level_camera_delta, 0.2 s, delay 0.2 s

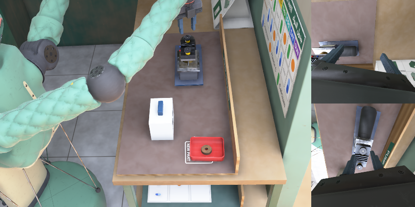R 43 899 1232, 0 100 0, 93 0 37, 42. L -32 888 1423, 0 100 0, 31 0 95, 110. Camera 1125, -7 73 68, 100 9 0

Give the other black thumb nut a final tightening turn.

R500507499500499500500 L500500500
